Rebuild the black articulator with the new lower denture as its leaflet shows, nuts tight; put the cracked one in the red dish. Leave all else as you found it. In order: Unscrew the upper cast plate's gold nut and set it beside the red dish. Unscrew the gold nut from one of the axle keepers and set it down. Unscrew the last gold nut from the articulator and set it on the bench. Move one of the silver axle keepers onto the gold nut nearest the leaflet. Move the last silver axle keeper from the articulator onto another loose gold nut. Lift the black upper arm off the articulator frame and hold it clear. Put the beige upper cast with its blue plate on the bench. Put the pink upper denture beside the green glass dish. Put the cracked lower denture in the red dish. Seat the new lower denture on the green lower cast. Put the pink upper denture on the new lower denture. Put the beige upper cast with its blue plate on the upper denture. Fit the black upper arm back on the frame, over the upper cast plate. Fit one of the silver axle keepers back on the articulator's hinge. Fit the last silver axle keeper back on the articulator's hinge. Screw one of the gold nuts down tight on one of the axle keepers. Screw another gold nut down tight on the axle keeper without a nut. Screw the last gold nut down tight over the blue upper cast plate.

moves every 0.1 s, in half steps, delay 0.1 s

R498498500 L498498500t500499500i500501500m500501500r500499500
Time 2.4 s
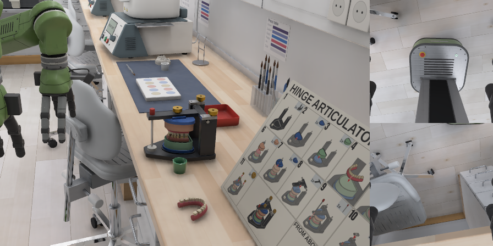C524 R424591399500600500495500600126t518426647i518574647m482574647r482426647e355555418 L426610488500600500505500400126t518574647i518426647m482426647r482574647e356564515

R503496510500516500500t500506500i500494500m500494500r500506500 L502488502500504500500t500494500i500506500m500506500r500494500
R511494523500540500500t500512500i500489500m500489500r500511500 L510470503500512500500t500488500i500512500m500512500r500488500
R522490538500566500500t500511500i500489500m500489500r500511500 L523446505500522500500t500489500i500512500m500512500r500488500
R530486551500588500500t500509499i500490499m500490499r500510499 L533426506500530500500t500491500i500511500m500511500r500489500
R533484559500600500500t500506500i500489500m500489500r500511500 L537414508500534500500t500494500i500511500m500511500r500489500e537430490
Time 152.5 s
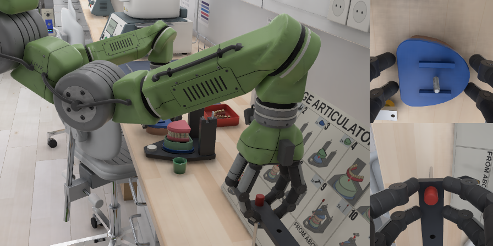C524 R532596387500600500597500526021t518481645i518519645m482519645r482481645e463560409 L486629540500600495405499470082t519549647i518451647m482452647r482548647e413576518

Lt500496500i500503500m500503500r500498500
Lt500494500i500509500m500509500r500493500
Li500505500m500505500r500491500
Li500505500m500505500r500496500
Li500501500m500500499r500501500
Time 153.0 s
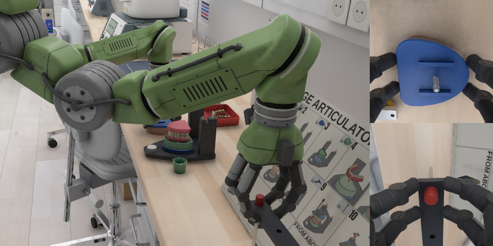C524 R532596387500600500597500526021t518481645i518519645m482519645r482481645e463560409 L486628540500600495405499470072t519544647i518456647m482456647r482544647e413576518

Lt500502500i500503500m500503500r500498500
Lt500498500i500508500m500508500r500491499
Lt500494499i500514499m500514499r500486498
Lt500492499i500514498m500514498r500485498
hold
Lm500513499r500485499
L498498498500504498500
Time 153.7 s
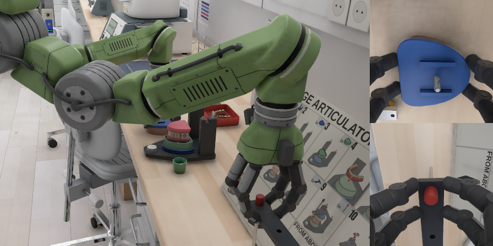C524 R532596387500600500597500526021t518481645i518519645m482519645r482481645e463560409 L486629540500600495405499470069t519544646i518459646m482459646r482544647e413576518

L497498494500506498500
L497500494502504500500
L498500498504502502500
L498502500506500501500
L498502500508500501500
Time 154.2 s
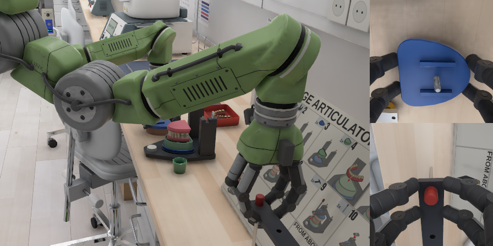C524 R532596387500600500597500526021t518481645i518519645m482519645r482481645e463560409 L486629540500600497404499473069t519544646i518459646m482459647r482544647e413576518

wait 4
L496500500
L496502498
hold
hold
hold
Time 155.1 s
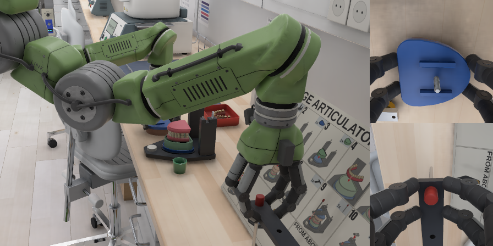C524 R532596387500600500597500526021t518481645i518519645m482519645r482481645e463560409 L486629539500600500404500472071t519545646i518458646m482458647r482545647e412576518

Lt500497500i500506500m500507500r500492500
Lt500501500i500501500m500501500r500500501
Li500499500m500499500r500501500
Lt500502500i500499500m500498500r500501500
L496508500t500502500i500498500m500498500r500502500
L496514500t500503500i500497500m500498500r500503500
L496518502t500503500i500496500m500497500r500504500
L496516502i500495500m500496500r500502500
L496510500i500497500
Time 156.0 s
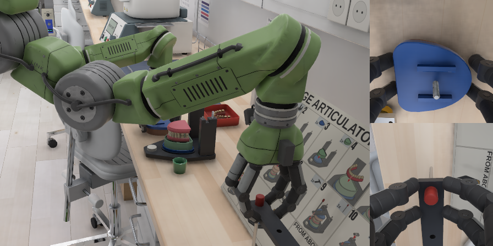C524 R532596386500600500597500526021t518481645i518519645m482519645r482481645e463560409 L485632539499600500404499472079t519548646i518454646m482454647r482548647e412577517

hold
Lm500497500
hold
Lt500496500i500503500m500502500r500498499
Lt500491500i500509500m500509500r500493499
L498504500t500488500i500512500m500512500r500489500
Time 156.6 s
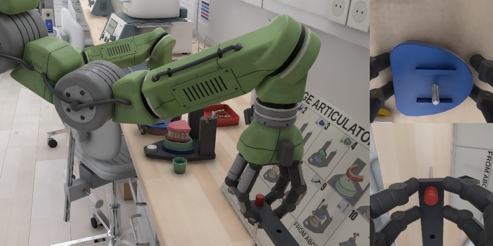C524 R532596386500600500597500526021t518481645i518519645m482519645r482481645e463560409 L485633539500600500404500472078t519547646i518453646m482453647r482547647e412577517

Lt500490500i500512500m500512500r500488500
Lt500499500i500504500m500504500r500496500
Lt500495499i500509499m500508499r500491499
Lt500489498i500517497m500517497r500485497
Lt500486498i500521497m500521497r500481497
Li500520497m500520497
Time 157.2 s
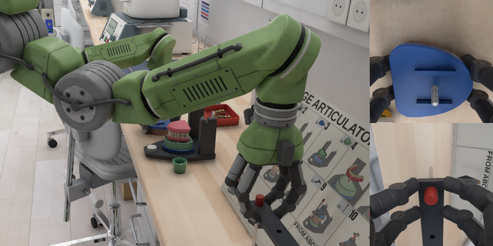C524 R532596386500600500597500526021t518481645i518519645m482519645r482481645e463560409 L486633539500600500404500472060t519537646i518461646m482461646r482537646e412577517

L494502501t499488498
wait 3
L496500502
L496496502
L496488500
L498474498
L497450490
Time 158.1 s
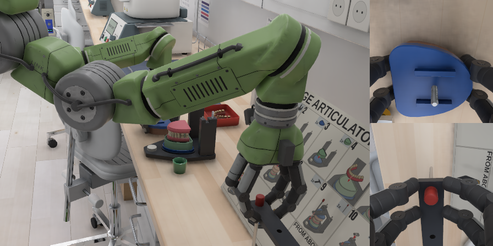C524 R532596387500600500597500526021t518481645i518519645m482519645r482481645e463560409 L485631539500600500404500472060t519537646i518461646m482461646r482537646e412576517

L491432477500502500500
L484428451
L480436428500502500500
L484444413
L496450410498502500500
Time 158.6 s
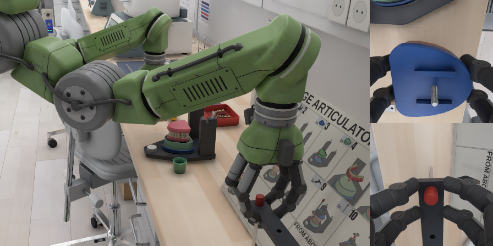C524 R532596386500600500597500526021t518481645i518519645m482519645r482481645e463560409 L482615526500600501404501474060t519537646i518461646m482462646r482537646e408573516

L523452417498502500500
L548454428
L572462439498502500500
L577478451
L561506467
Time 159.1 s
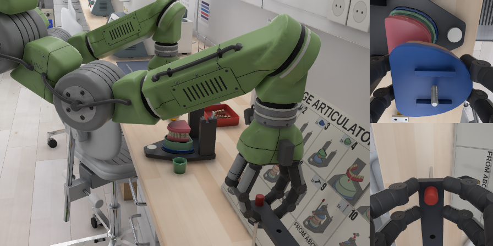C524 R532596387500600500597500526021t518481645i518519645m482519645r482481645e463560409 L495606508500600500403500475060t519537646i518461646m482462646r482537646e423568514

L534528482
L511526493
hold
L496498502500502498500
L496498502
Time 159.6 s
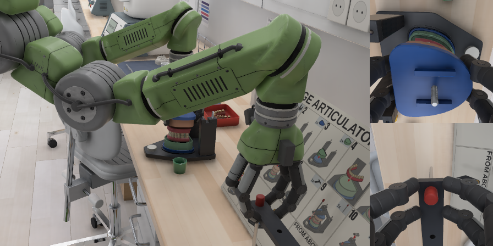C524 R532596386500600500597500526021t518481645i518519645m482519645r482481645e463560409 L500610505500600500403500476060t519537646i518461646m482462646r482537646e427570513

hold
hold
L498502502
L498506502
L496508502
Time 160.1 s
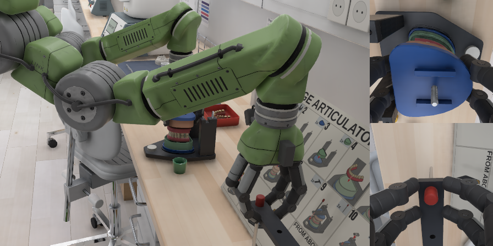C524 R532596386500600500597500526021t518481645i518519645m482519645r482481645e463560409 L500611505500600500403500476060t519537646i518461646m482462646r482537646e427571513

L496506502
L496510500
L498512500
hold
hold
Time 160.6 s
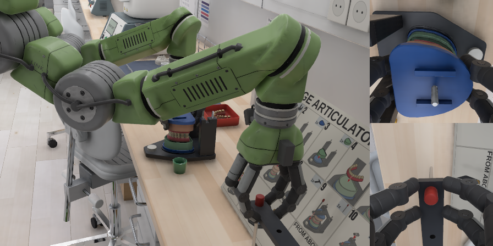C524 R532596386500600500597500526021t518481645i518519645m482519645r482481645e463560409 L500613505500600500403500476060t519537646i518462646m482462646r482537646e426572513

R491496527 L496504502498498500500t500491499i500515498m500515498r500487498
R484496556e476492523 Lt500497500i500505500m500505500r500496500e500504502
R476496585498498500500e462486535 Lt500501500i500499500m500499500r500501500e502506500
R470494604 Lt500501500i500499500m500499500r500501500
R467494615500496500500 Lt500501500i500498500m500498500r500501500
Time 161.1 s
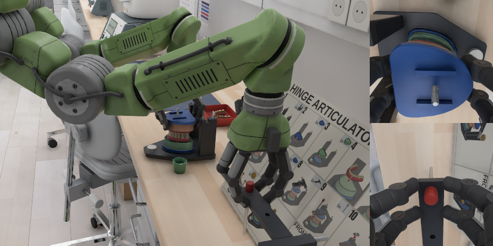C524 R528596402500600499596500527021t518481645i518519645m482519645r482481645e456558415 L500614505500600500403500475064t519539646i518460646m482460646r482539646e426573513

R467496616 L496500502500500500500t500502500i500498500m500498500r500502500
R469496614500498500500 L498488500t500506500i500495500m500495500r500506500
R469496614500498500500 L498472500t500511500i500490500m500491500r500510500
R467494615500496500500 L499450508t500509500i500492500
R465496615500496500500 L498432520t500505500
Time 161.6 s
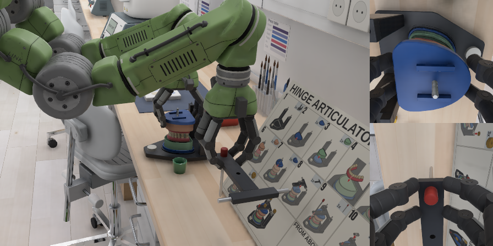C524 R520595431500600499596500529021t518481645i518519645m482519645r482481645e449560422 L500609506500600500403500475082t519549646i518451646m482452647r482548646e427571513

R463494613500490500500 L501424548
R458494611502480500500 L503432578
R448494609502466500500 L504452602
R440492606500452500500 L505474612
R433490598500436500500 L505490614
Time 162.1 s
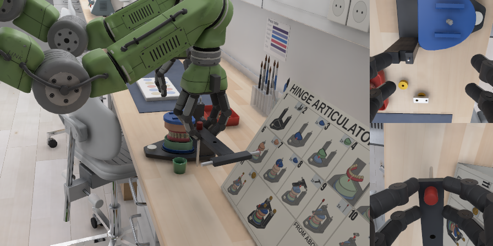C524 R509594459501600499586500550021t518481645i518519645m482519645r482481645e444560427 L501595526500600499403500475084t519550646i518450646m482450647r482549646e430560518

R428490595500422502500 L505496610
R428492595502410502500 L502506588
R432492594502404502500 L501512560
R438492596500400500500 L499510530
R448494594500402500500 L499502508
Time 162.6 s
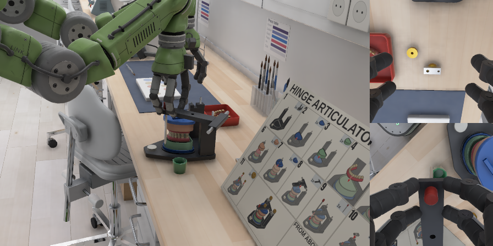C524 R492593484500600499526501596021t518481645i518519645m482519645r482481645e441556432 L502596546500600499403500475084t519550646i518450646m482450647r482549646e433560524

R462496591502416500500
R473502582502436502500
R483516560502460500500
R490526535502478500500
R496520515502490500500
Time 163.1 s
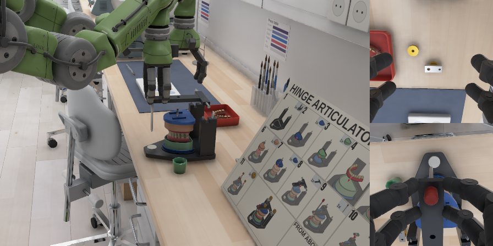C524 R485596502500600499477501597021t518481645i518519645m482519645r482481645e444556441 L502596546500600500403500475084t519550646i518450646m482450647r482549646e433560524

hold
hold
R500498496502500498500
R500498498502500498500
hold
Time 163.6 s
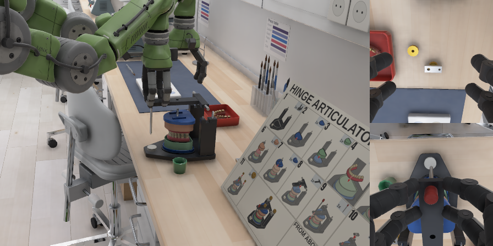C524 R485597502500600500475500597021t518481645i518519645m482519645r482481645e444557441 L502596546500600500403500475084t519550646i518450646m482450647r482549646e433560524

hold
hold
R500498496 L500498498
R499498494 L500496496
hold
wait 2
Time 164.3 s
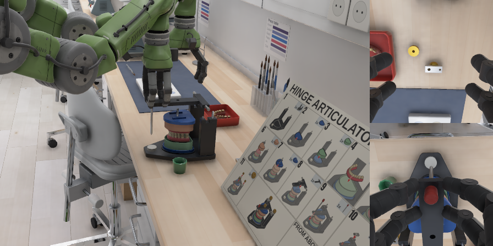C524 R485597502500600500475500597021t518481645i518519645m482519645r482481645e444557441 L502596546500600500403500475084t519550646i518450646m482450647r482549646e433560524

R498504496
R495508494
R496510496
R496510498
R498510498
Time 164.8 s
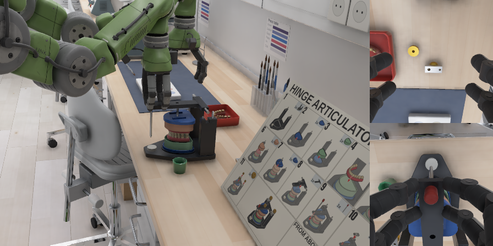C524 R485600502500600500475500597021t518481645i518519645m482519645r482481645e444559440 L502596546500600500403500475084t519550646i518450646m482450647r482549646e433560524

R498512498
R500512498
R498514498
R498516498i500466482
R500518498 L500500498
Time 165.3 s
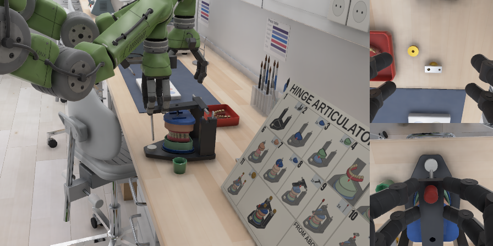C524 R485602502501600500475500597021t518481645i518519645m482518644r482481644e443561440 L502596546500600500403500475084t519550646i518450646m482450647r482549646e433560524

R500522496
R498522496m500466482r500535482
R498518496
hold
hold
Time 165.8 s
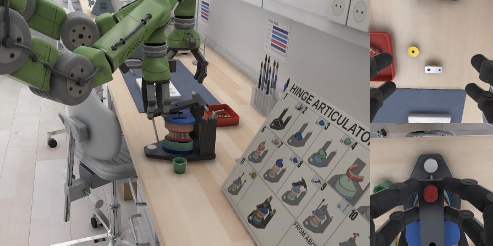C524 R485605502502600501475500597022t518481645i518519645m482518643r482481644e443563439 L502596546500600500403500475084t519550646i518450646m482450647r482549646e434560524

hold
R498498496 L493514511t500492500i500506500m500506500r500494500
R498486498498500504500 L489532525t500487500i500512500m500511500r500488500
R498480498 L485554544t500488500i500513500m500512500r500487500
R500474498 L480566557t500492500i500511500m500511500r500494500
R500470498 L477572561i500505500m500505500r500495500
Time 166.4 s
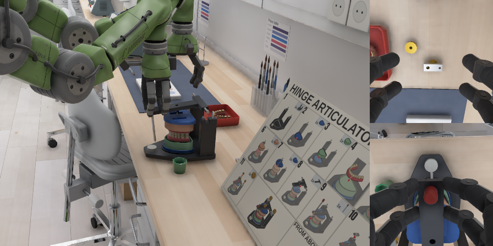C524 R485602501501600500475500597021t518481645i518518645m482519644r482481645e443560440 L500604552500600499403500475061t519538647i518461646m482461647r482538646e432566526

R498470498 L476570557t499500500i500501500m500501500r500499500
R496480498 L479558547t500496499i500507499m500506499r500492499
L484544534t500498500i500502500m500502500r500498500
L492522517t500496500i500506500m500506500r500495500
L496508504t500500501i500498501m500499501r500501501
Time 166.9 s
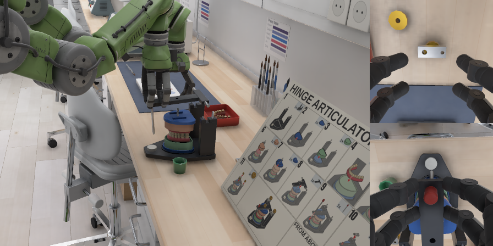C524 R485597502500600500475500597021t518481645i518518645m482519644r482481645e444558440 L496620565500600499403500475050t519533646i518468646m482467646r482533646e429571529

Lt500501500m500499500
hold
hold
R498502496
R498506496500502498500
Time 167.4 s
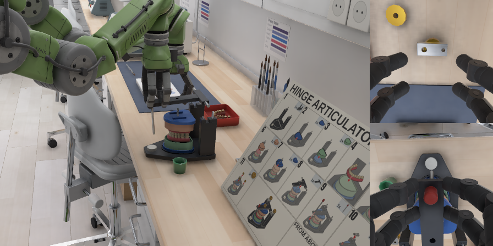C524 R485597502500600500475500597021t518481645i518518645m482519644r482481645e444558440 L496620565500600500403500475052t518534646i518466647m482466646r482533647e429571529

R498510498 L498498498
R500508498
R498510498
R498512498m500466483
R498514498
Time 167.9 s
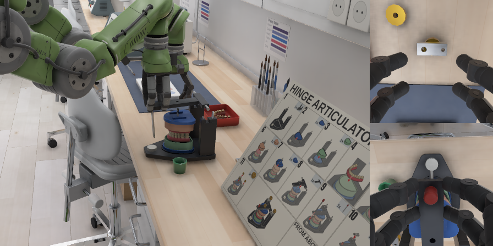C524 R485601502500600500476500597021t518481645i518518645m482519644r482481645e443560440 L496620565500600500403500475052t518534646i518466647m482466646r482533647e429571529

R500512498
R498512498
R498514498
R498516496
R498518496
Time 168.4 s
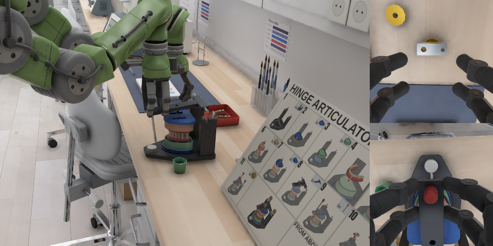C524 R485604502501600500476500597021t518481645i518519645m482518644r482481644e443562440 L496620565500600500403500475052t518534646i518466647m482466646r482533647e429571529

R498516496
hold
hold
R498498496 L500522500e500516500
R498488496i500465481m500467484r500534483 L500546500
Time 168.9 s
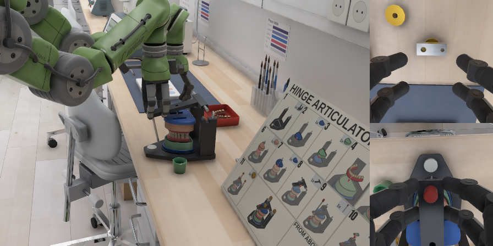C524 R485604502503600501476500597022t518481645i518519645m482518644r482481644e443563439 L496620565500600500403500475052t518534646i518466647m482466646r482533647e429572529

R498480496 L498554500
R498472498 L500544500
R498470498500500502500 L498526498
R498470498
R498480496 L496498496
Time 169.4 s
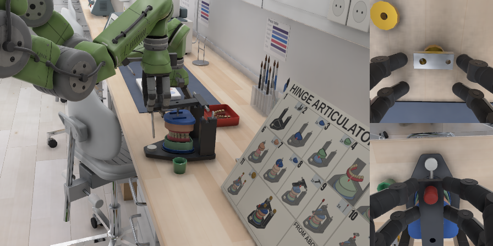C524 R485599502501600500476500597021t518481645i518518645m482519645r482481645e444560440 L496631566500600500403500475052t518534646i518466647m482466646r482533647e428575529

hold
hold
hold
hold
hold
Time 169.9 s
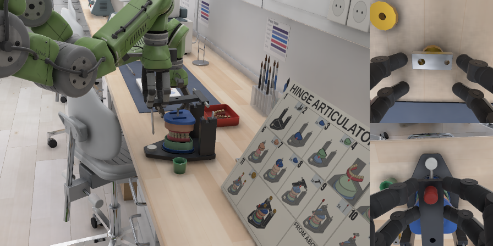C524 R485597502500600500476500597021t518481645i518518645m482519645r482481645e444559440 L496631565500600500403500475052t518534646i518466647m482466646r482533647e428575528

hold
R498502498500498500500
R498506498e500494498 Le502502500
R498510498e498496498
R498510498e498500498
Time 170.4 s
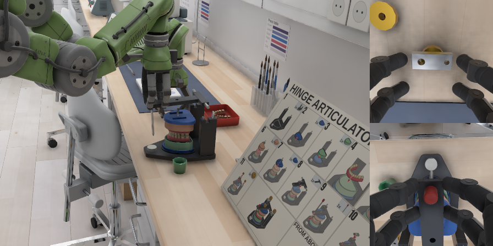C524 R485599502500600500475500597021t518481645i518518645m482519645r482481645e444558440 L496631565500600500403500475052t518534646i518466647m482466646r482533647e428575528

R498512498e498504496
R498512496
R498512496
R498512498
R498514498
